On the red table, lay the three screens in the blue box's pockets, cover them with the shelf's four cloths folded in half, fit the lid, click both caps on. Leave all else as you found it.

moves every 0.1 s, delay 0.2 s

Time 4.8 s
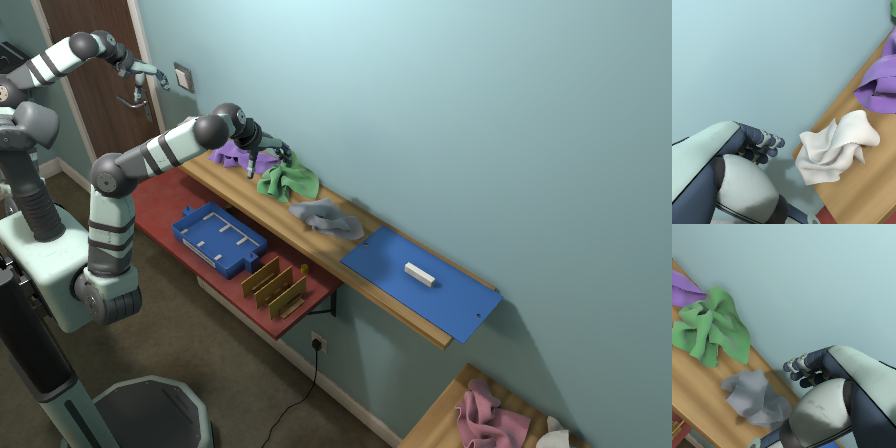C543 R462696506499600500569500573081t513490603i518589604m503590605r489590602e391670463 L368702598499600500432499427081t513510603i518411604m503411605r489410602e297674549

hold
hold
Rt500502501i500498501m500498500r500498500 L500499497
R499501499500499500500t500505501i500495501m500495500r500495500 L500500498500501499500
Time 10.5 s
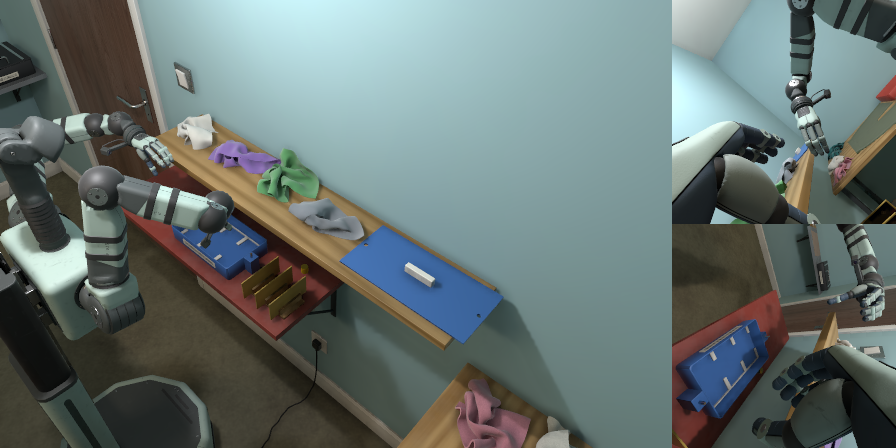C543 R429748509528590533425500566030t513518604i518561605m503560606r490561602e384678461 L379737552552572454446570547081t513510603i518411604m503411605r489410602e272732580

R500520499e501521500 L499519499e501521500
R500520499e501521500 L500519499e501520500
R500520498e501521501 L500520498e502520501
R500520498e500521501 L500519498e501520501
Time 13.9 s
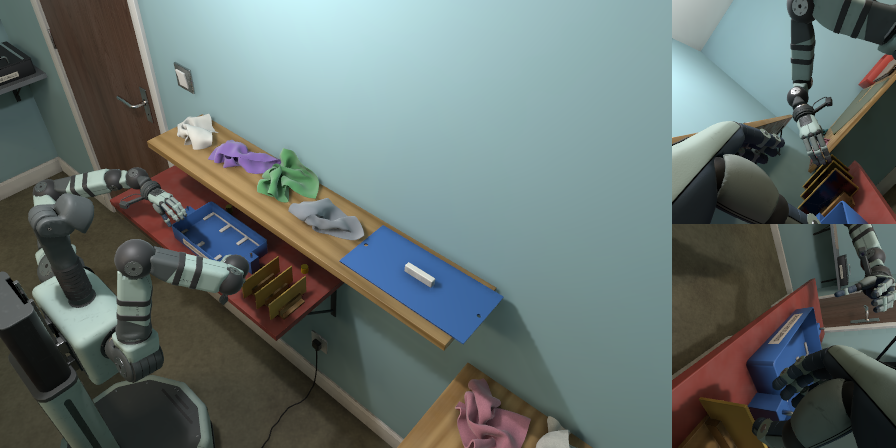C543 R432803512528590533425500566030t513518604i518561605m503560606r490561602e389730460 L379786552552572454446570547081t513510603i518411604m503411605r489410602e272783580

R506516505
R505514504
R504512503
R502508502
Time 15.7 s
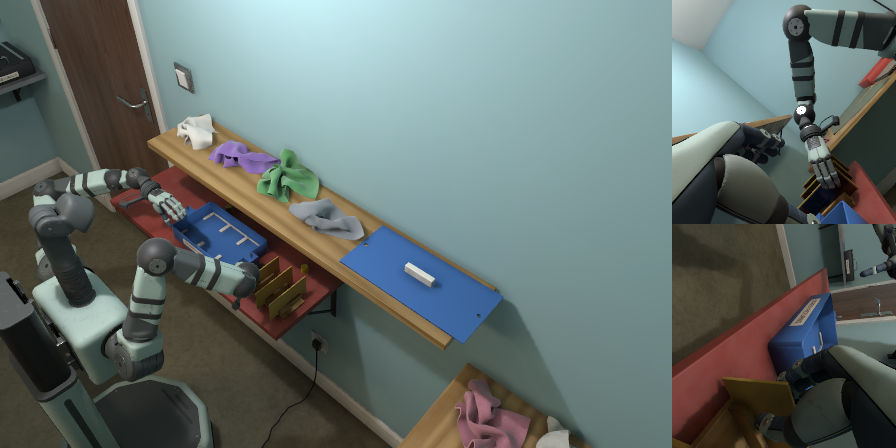C543 R437816517529590532425500566017t513523605i518553605m503552606r490554602e398734466 L379786552552572454446570547081t513510603i518411604m503411605r489410602e272783580

Rt500505500i500494500m500494500r500495500
Rt500506500i500494500m500495500r500494500
Rt500506499i500494499m500497499r500494500
Rt500505498i500497498r500494500
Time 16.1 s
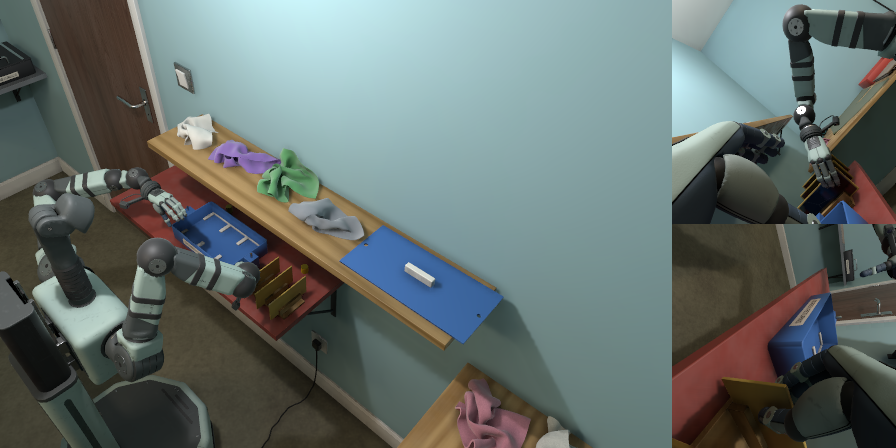C543 R437816517529590533425500566005t513529605i518547606m503545606r490548602e398734466 L379786552552572454446570547081t513510603i518411604m503411605r489410602e272783580

Rt501513495i499494497m500495497r500494500
Rt502520491i499491495m500493496r500496498
R500498498t502522490i499490495r501495498
R500496498500500501500i500490496r501495497
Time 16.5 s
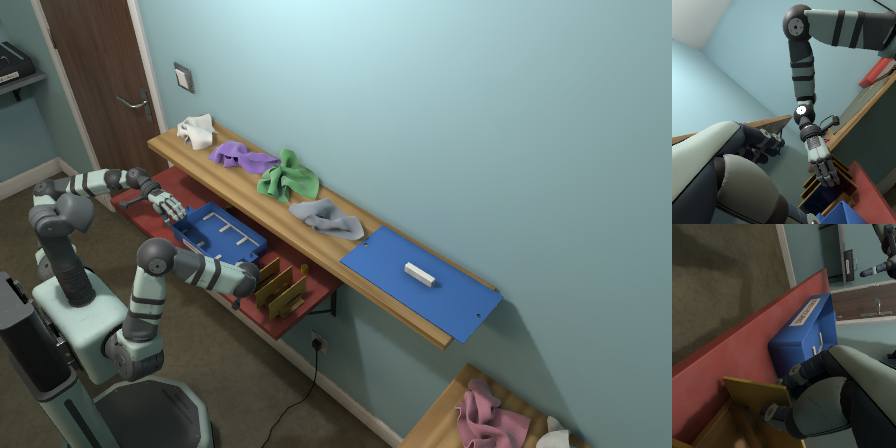C543 R437816517529590533425500566000t513530605i518544605m503543606r489542603e398734466 L379786552552572454446570547081t513510603i518411604m503411605r489410602e272783580

R500493499m502493496
R500489499t503521491
R499486498t502521491i498491496
R498484498502500501500
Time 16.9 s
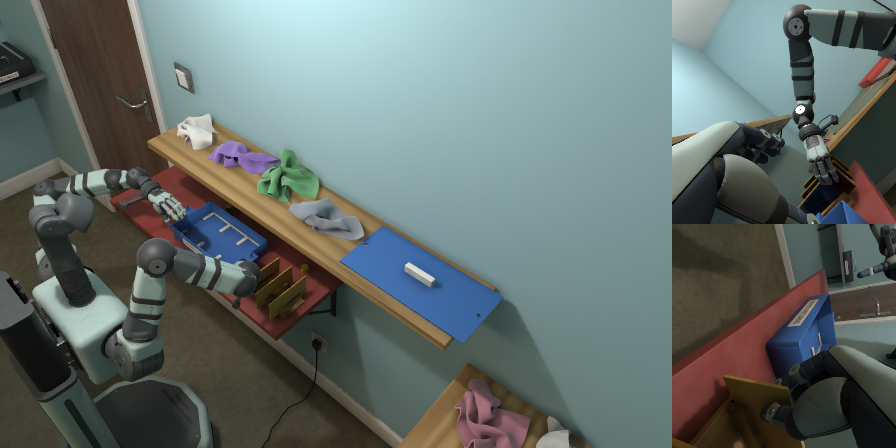C543 R437814517528590532425500566000t513531604i519543605m503543605r489542603e398734465 L379786552552572454446570547081t513510603i518411604m503411605r489410602e272783580

R498482499503500503500
R496479499505500505500
R494478499507500507500
R492479500508500509500i499489495m499494497
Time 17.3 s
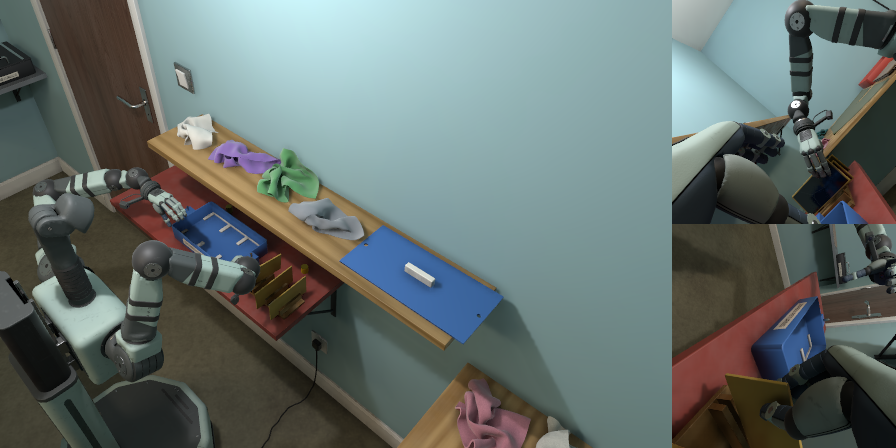C543 R437807517526590534425497566000t514532604i518544605m505542605r489540602e397732461 L379786552552572454446570547081t513510603i518411604m503411605r489410602e272783580

R489481501509500510500e511499479
R487486504509500510500e512500477
R485490506510500511500
R484493507510500511500
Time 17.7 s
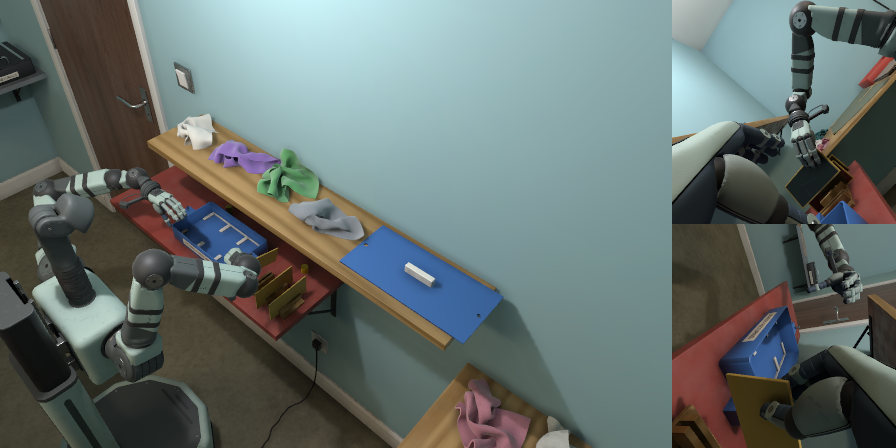C543 R433798517515588544426480565000t514532604i519544605m503542605r489539602e400731452 L379786552552572454446570547081t513510603i518411604m503411605r489410602e272783580

R483495508510500510500
R482496509510500510500e513505490
R482496509510500511500e516506487
R482496509510500511500e516507491
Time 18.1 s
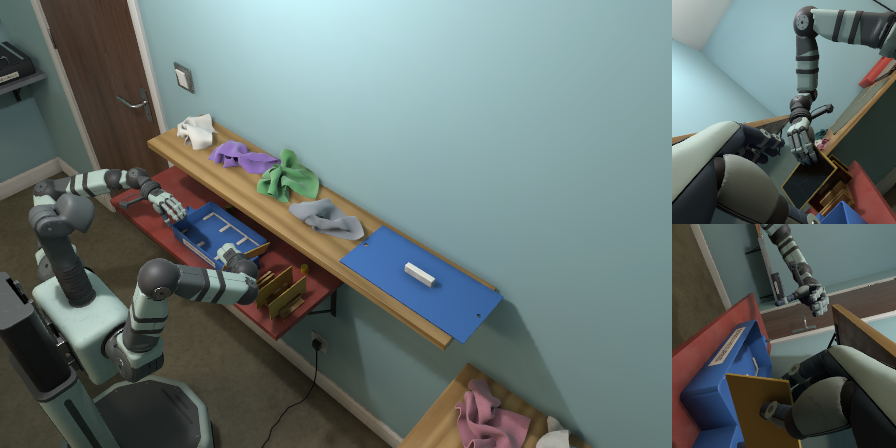C543 R426795521501582557431459560000t514532604i519544605m502542605r489539602e405732447 L379786552552572454446570547081t513510603i518411604m503411605r489410602e272783580

R483497509509500510500e515507496
R484497509509500509500t499520491i498488494e517508495
R485497508508500509500e519510493
R487497505507500507500e515508496
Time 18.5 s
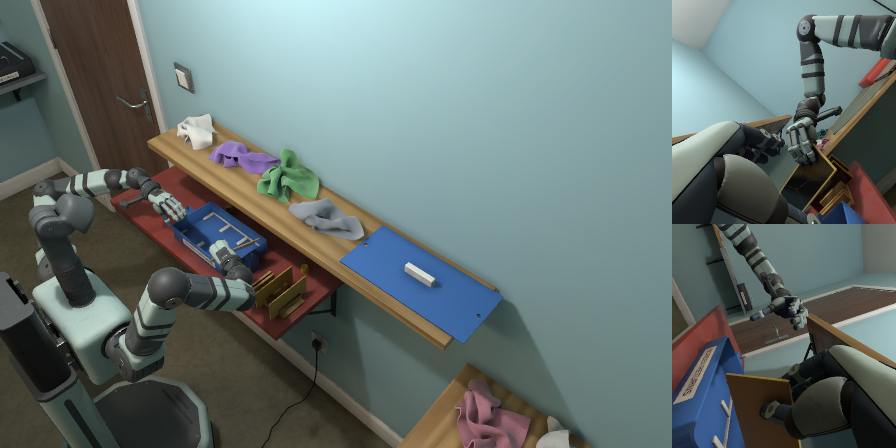C543 R418793526489573568440441554000t514532604i519544605m503542605r489539602e411734443 L379786552552572454446570547081t513510603i518411604m503411605r489410602e272783580

R491498503505500505500e510506500
R494498502503500503500
R497499501
hold
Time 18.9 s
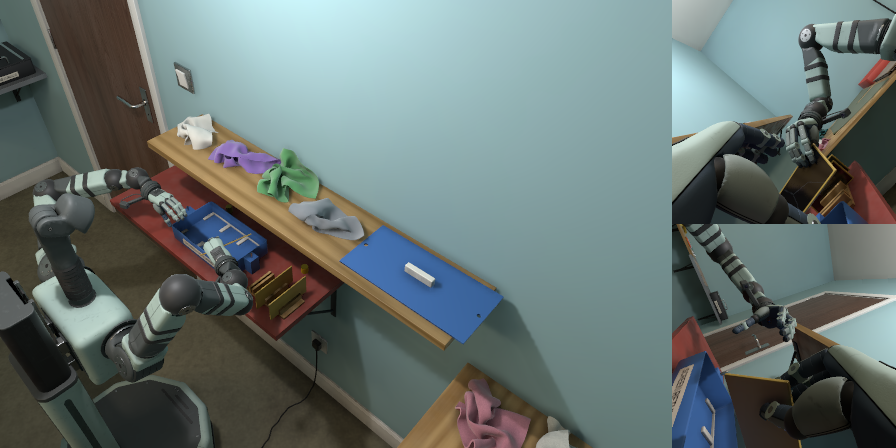C543 R412792529481564575447430547000t514532604i520544605m503542605r489539602e417738441 L379786552552572454446570547081t513510603i518411604m503411605r489410602e272783580

hold
hold
L501499499
L503499499500501500500
L509499498500502501500
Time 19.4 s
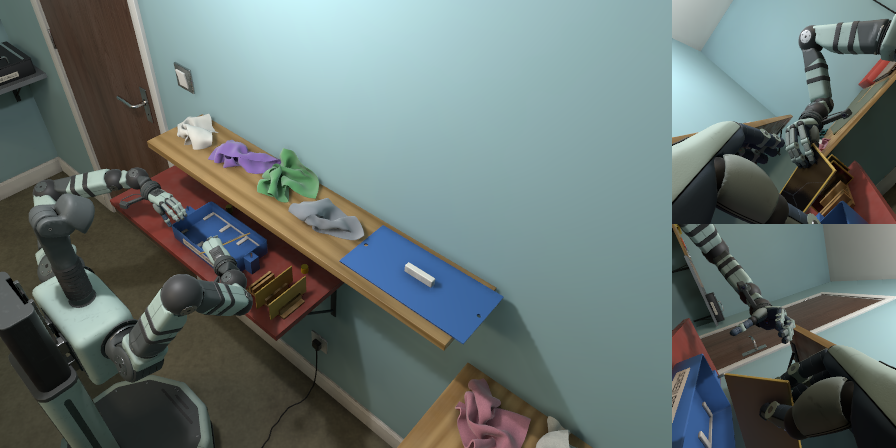C543 R411792530481563575448429546000t514532604i520544605m503542605r489539602e417738441 L379786552552572454446570547081t513510603i518411604m503411605r489410602e272783580

L516498497499502502500
L525496495499502503500
L532495495498503504500
L537495494498504504500
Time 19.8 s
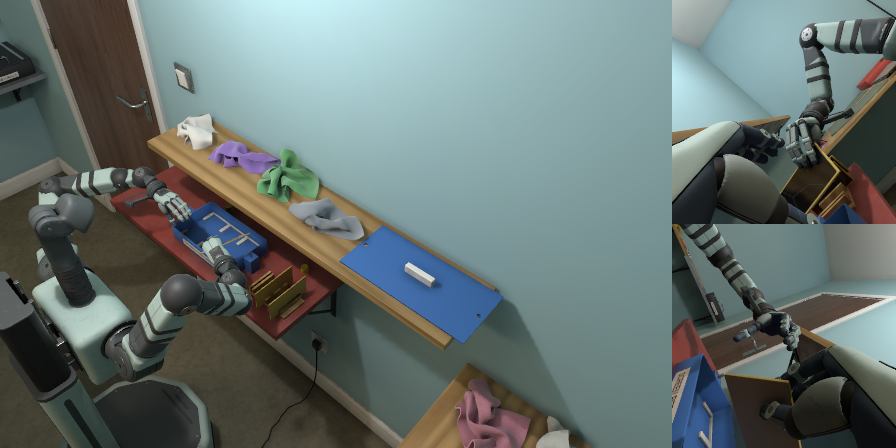C543 R411792530481563575448429546000t514532604i520544605m503542605r489539602e417738441 L384786551550572452446569548081t513510603i518411604m503411605r489410602e277781581

Rt498521491i497487494r501497499 L537496494498504504500
L536498494498504504500
L533501493498503504500
Ri494488494r501495497 L528505492499502502500
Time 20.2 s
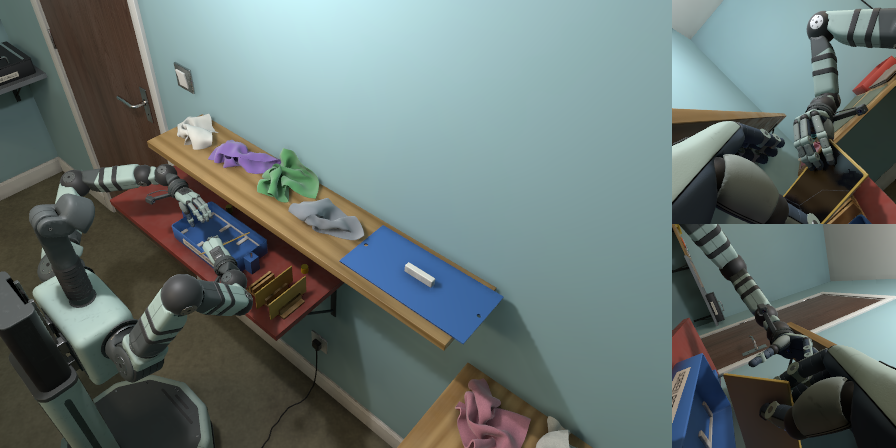C543 R411792530481563575448429546000t514531604i522543605m503542605r489540602e417738441 L400784549542574447444567549081t513510603i518411604m503411605r489410602e294776583

L522509492499501501500
L516512492
L513513493500500500500
Ri497489494 L509511494
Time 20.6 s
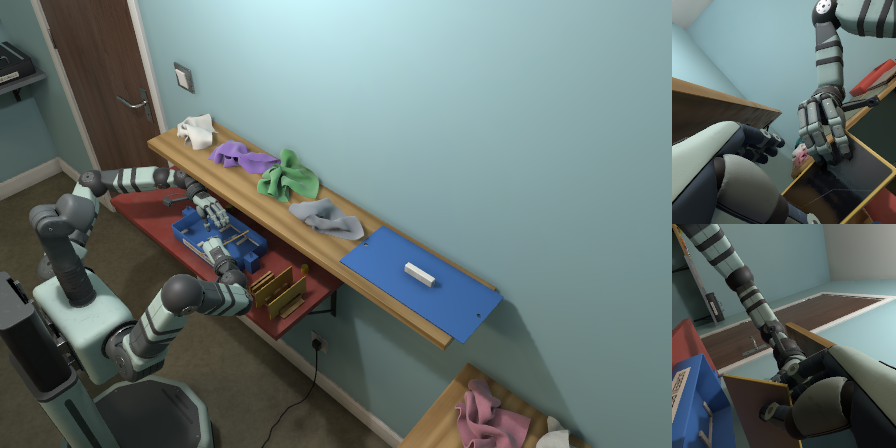C543 R411792530481563575448429546000t513531605i520542604m503541605r489539602e417738441 L412787546537574444443566550081t513510603i518411604m503411605r489410602e309775583

R499499499 L506509495
L503505497
L501502498
L500501499
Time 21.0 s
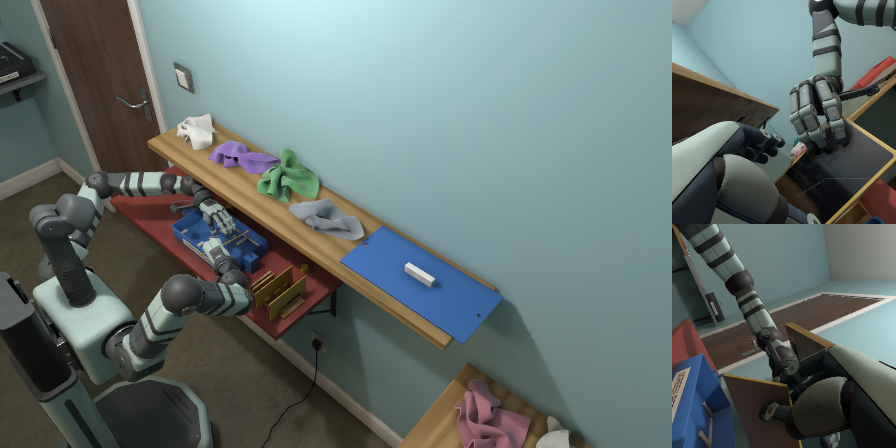C543 R411792530481563575448429546000t513530605i521542604m503541605r489539602e417738441 L416792544537574444443566550081t513510603i518411604m503411605r489410602e314776583

hold
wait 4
L498499500
hold
hold
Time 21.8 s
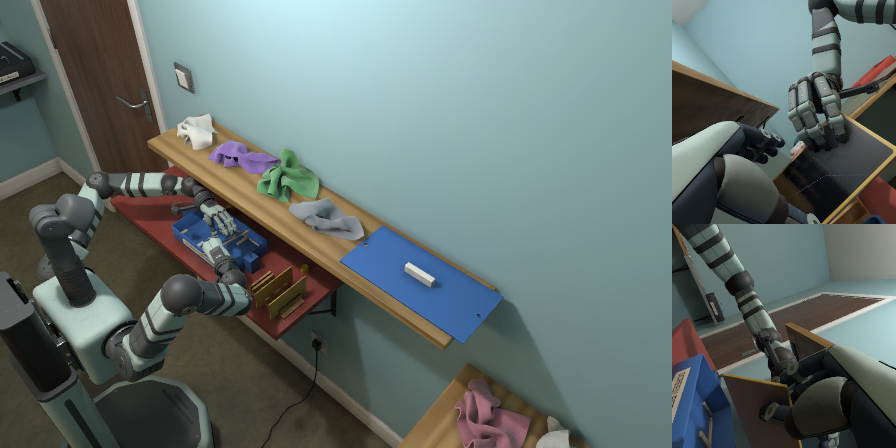C543 R411792530481563575448429546000t513530605i521542604m503541605r489539602e417738441 L416793544537574444443566550081t513510603i518411604m503411605r489410602e314777583

Rt499523490i495488495r502495498
hold
hold
Ri494489494r501495497
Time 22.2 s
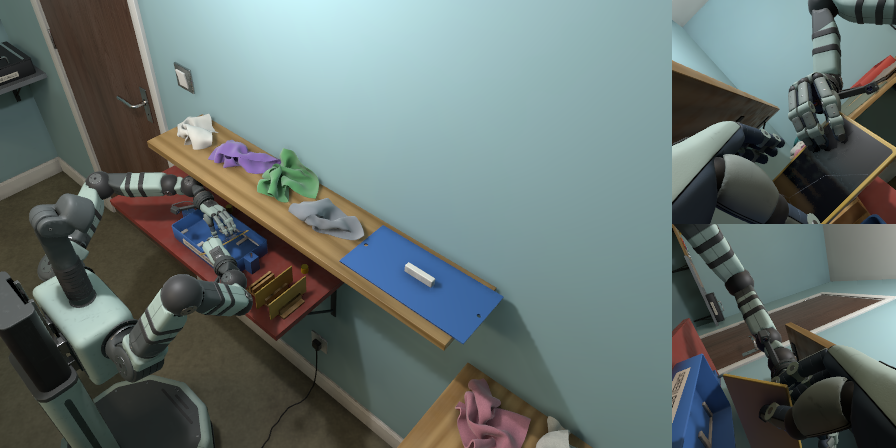C543 R411792530481563575448429546000t513530605i522542604m503541605r489540602e417738441 L416792544537574444443566550081t513510603i518411604m503411605r489410602e314777583

L500501498501500500500
L501503496502498500500
Ri500491496r501498499 L502505494503497499500
L502506493503496499500
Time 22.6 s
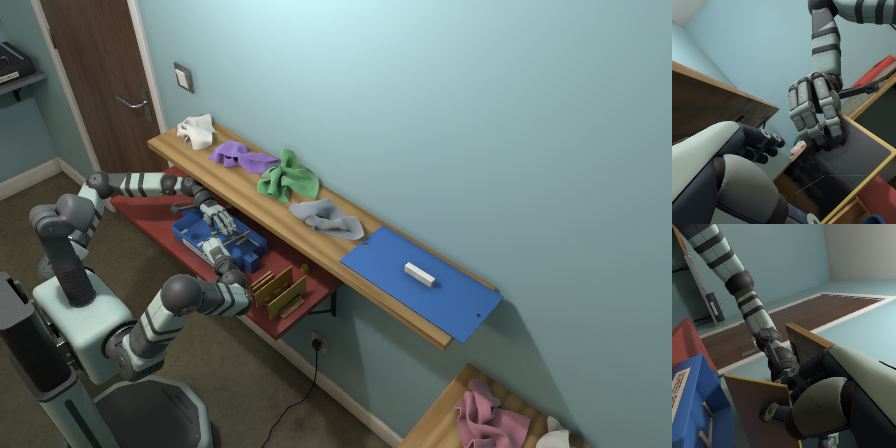C543 R411792530481563575448429546000t513531605i517543605m503541604r490538601e417738441 L416793544537575445443565550081t513510603i518411604m503411605r489410602e314776583

L502507493503496499500
Ri499487494r500499499 L501504495
L501501497501499500500
hold
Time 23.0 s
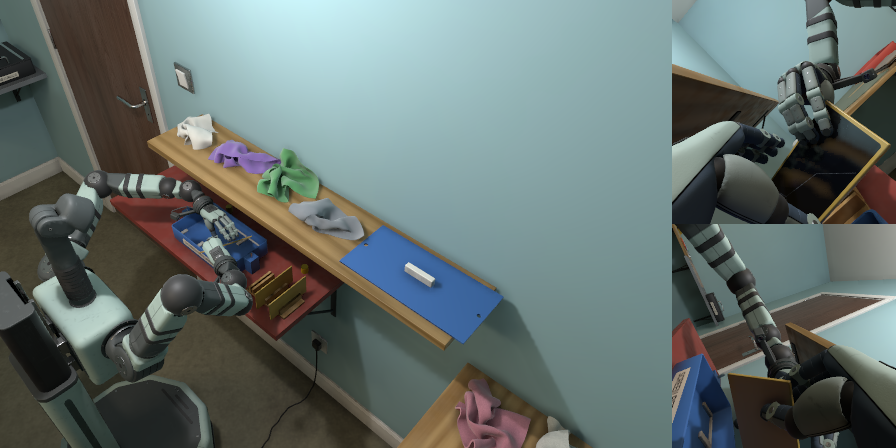C543 R411792530481563575448429546000t513532604i518544605m503541605r491538601e417738441 L417796542541577450441564550081t513510603i518411604m503411605r489410602e313775582

hold
hold
Lt500497501i500503501m500503500r500504500
L499499500500500499500t500494501i500507501m500507500r500507500
Rt499522490i500488495r500500499 Lt500490501i500510501m500510500r500510500
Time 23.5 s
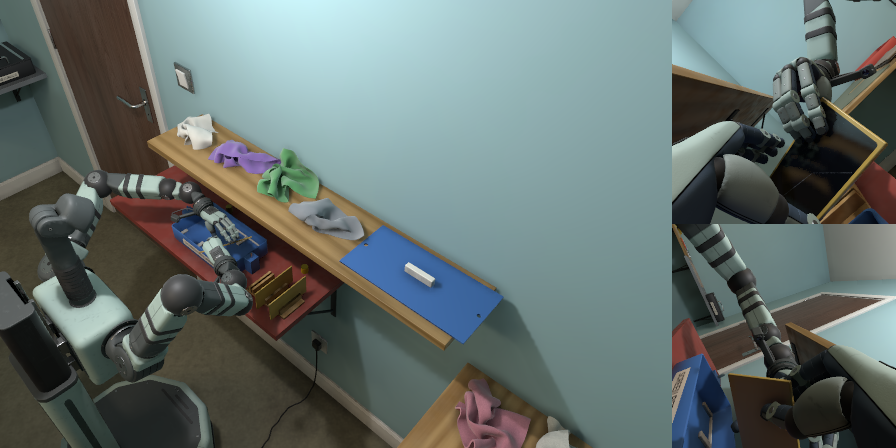C543 R411792530481563575448429546000t513532604i517544605m503541605r490539601e417738441 L418796541541577451441563550081t513510603i518411604m503411605r489410602e314774582

Lt500489500i500510500m500511500r500510500
Lt500489500i500510500m500511500r500511500
Ri499487494 Lt500499500i500500501m500499500r500503500
Lt500495501i500501501m500497500
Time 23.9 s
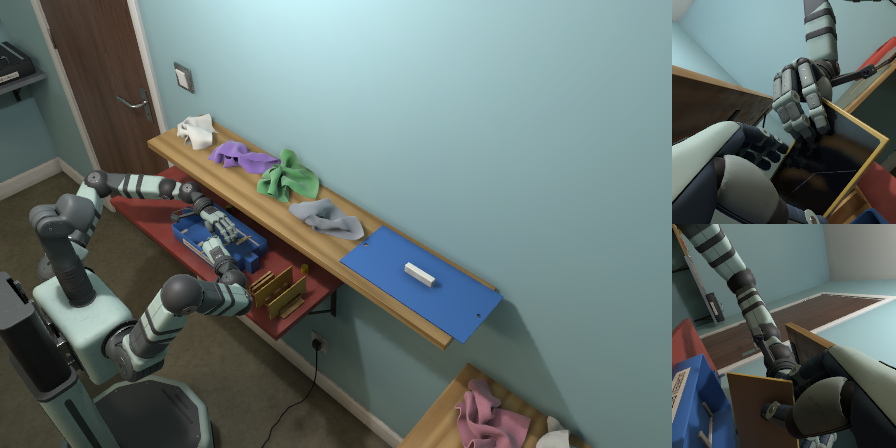C543 R411792530481563575448429546000t513532604i518545605m502542605r490540601e417738441 L418796541542577451441564550064t513499605i518422605m503422605r490422602e314775582

Ri498486493r500499500 Lt500490501i500505501m500498500r500498500
Lt501484500i500511500m500506500r500501500
Lr500504500
Ri495487493r501496498 Lt500489498i500509499m500507499r500506500
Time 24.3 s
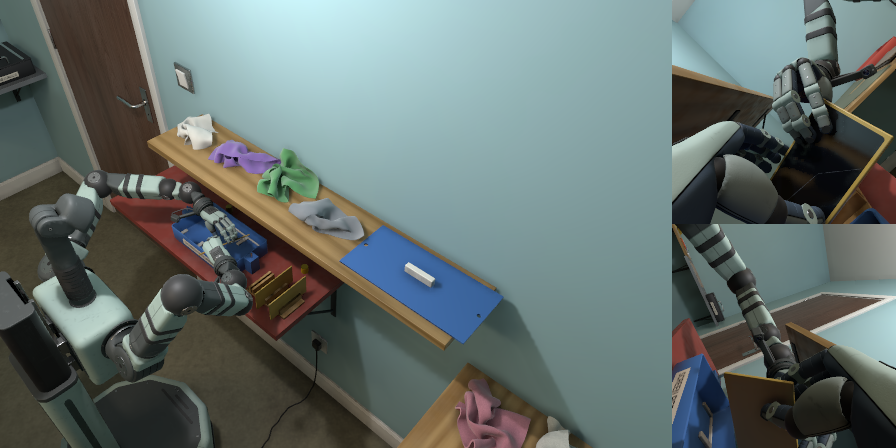C543 R411792530481563575448429546000t513532604i521543605m502542605r490541602e417738441 L418796541542577451441564550055t513491605i517425606m503422605r489424602e314775582

Lt500491497i500511498m500509499r500508500
R499499499501500500500 Lt500496499i500509499r500510500
R500499499t501523490i500491497m502493496 Lm500506500r500510500
Ri502493498 Lt499503501i500505500
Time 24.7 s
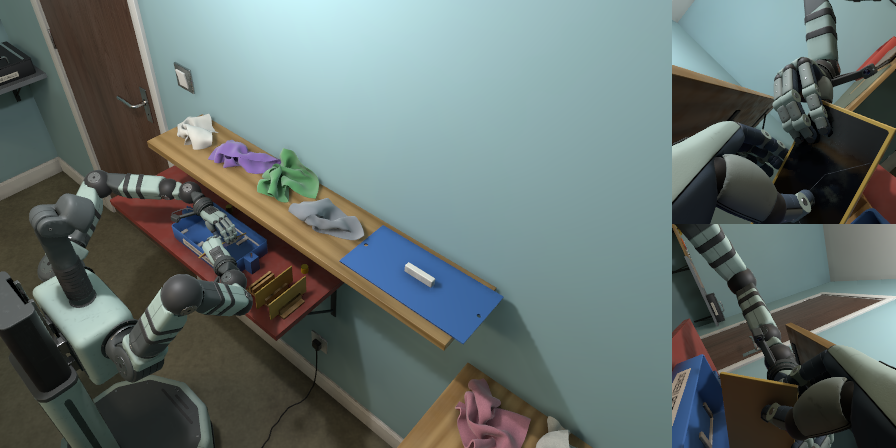C543 R411792530480563575448429546000t512531604i515543604m502543606r490543603e417738441 L418796541542577451441564550033t513478603i517432605m503432605r490431602e314775582

Lt499504501i500504500m500501501
Rt500521490i500489495m500493497 Lt499505500i501503499
Ri499487494 L498499500t499510501i501497501m500494501r500494501
Lt499520501i500489501m500483501r500483502
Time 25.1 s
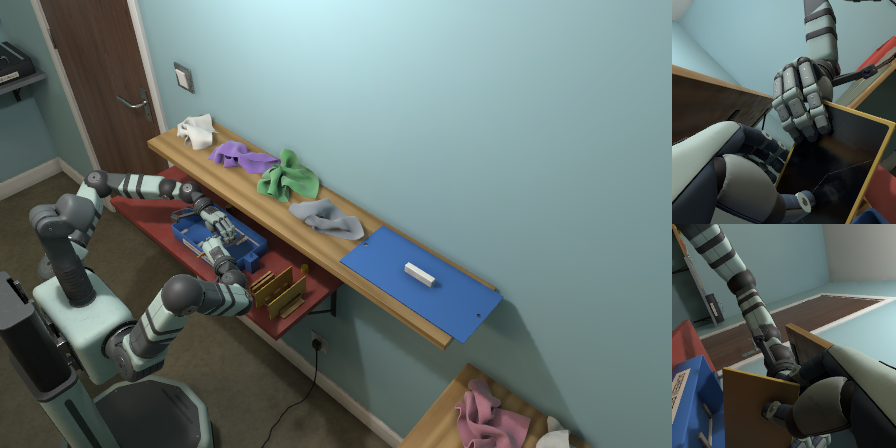C543 R411792530480563575447428546000t513533604i518545606m504544606r490543603e418738441 L418796541542577451441564550034t513481604i517434606m503435605r490439602e314775582

Lt500526499i500482499m500479500r500478501
Ri501488495m501493496r500497498 Lt500521498i500481497m500481499r500480499
Li500488498r500486498
hold
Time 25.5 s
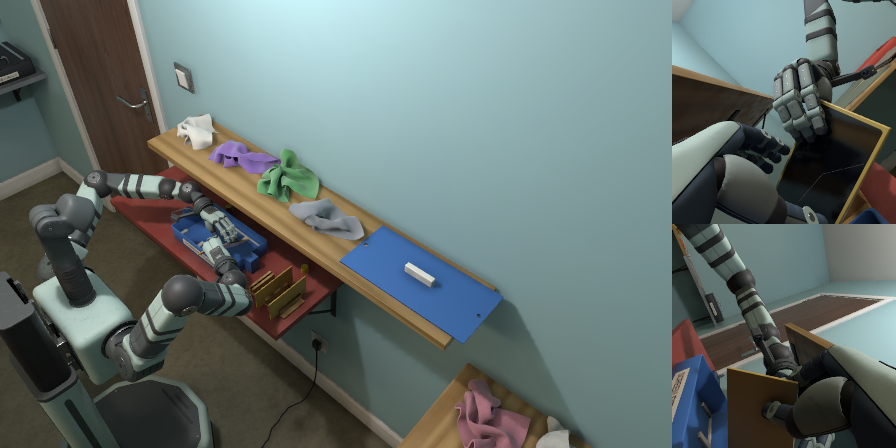C543 R411792530481563576448428546000t513533604i516545605m504542606r491541601e418738441 L418796541542577451441564550072t512503605i517419606m503418606r489421604e314775582

Ri498486493m499495497r500499499
hold
L498498500
Rt500520491i502488495m501493496 L498497501
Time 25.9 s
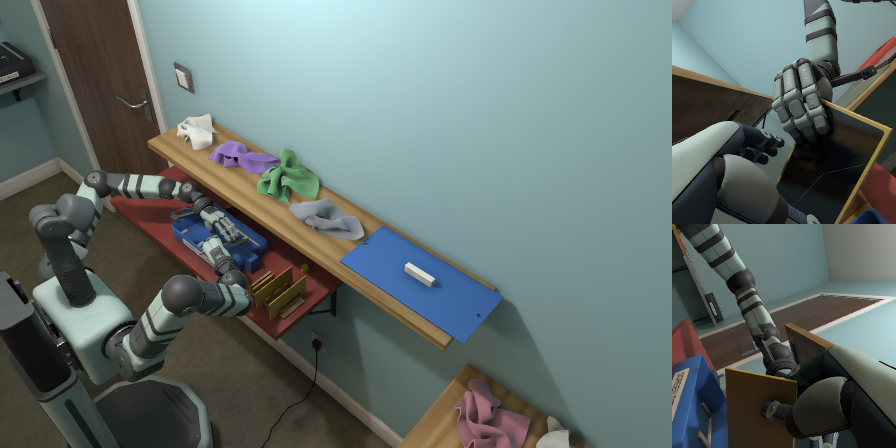C543 R411792530481563576448428546000t513533604i515545605m504543606r490541601e418738441 L418796541542577451441564550081t512511603i518411604m503410605r489411602e313775582

L497496501
L497496501
Rt499519491i502487495m500494497r500501500 L497496501
L497496502
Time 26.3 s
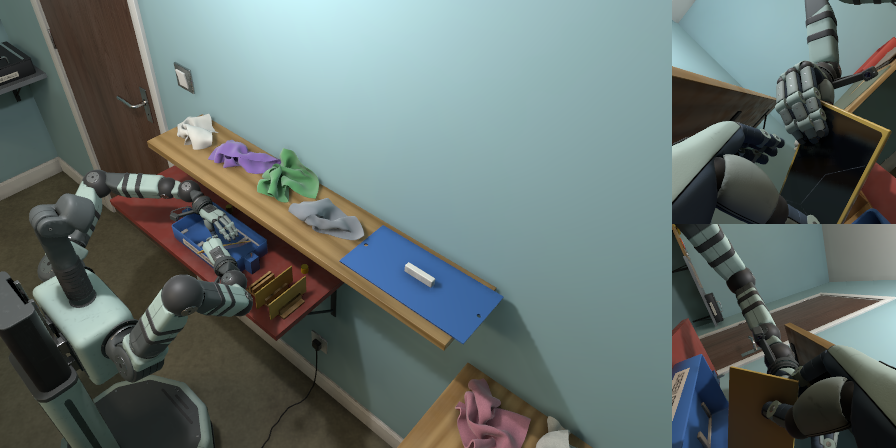C543 R411792530481563576448428546000t513533604i515545605m504543605r490541601e418738441 L417795542542577451441564550081t512511603i518411604m503410605r489410602e313774582

L497496502
L497496501
hold
hold
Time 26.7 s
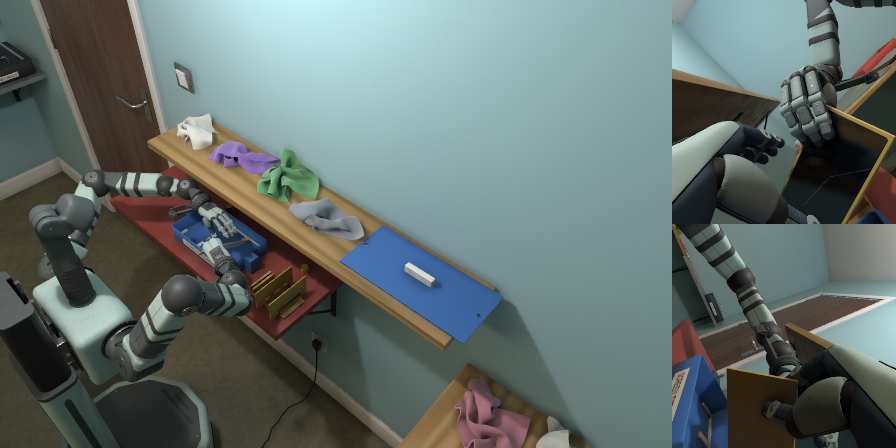C543 R411792530481563576448428546000t513534604i516546606m504543606r490542601e418738441 L416793543542577451441564550081t512511603i518411604m503410605r489410602e312774582

hold
L499499500
hold
hold
Rt498519492i500486494r500499499
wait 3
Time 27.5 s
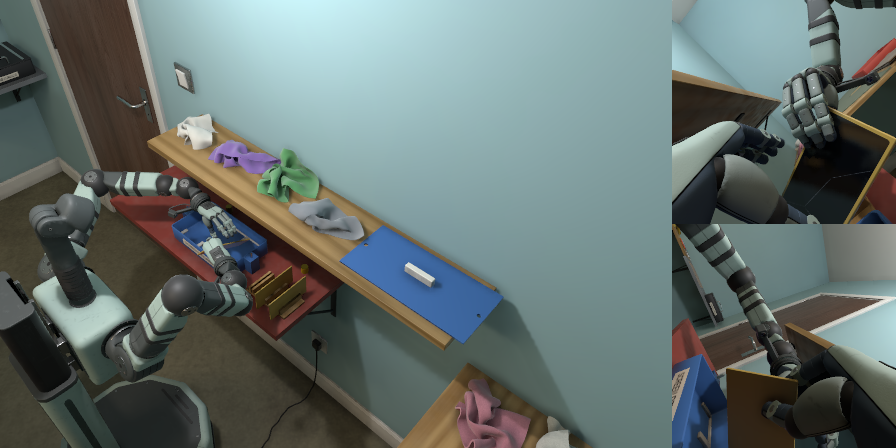C543 R411792530481563576448428546000t513533604i517545606m504543606r490542601e418738441 L416793543542577451441564550081t512511603i518411604m503410605r489410602e311774582

L499500499
R499500499502499499500
R500500499503498498500e510506496 L499500499499499500500
R500501498505498497500 L499500499499499499500
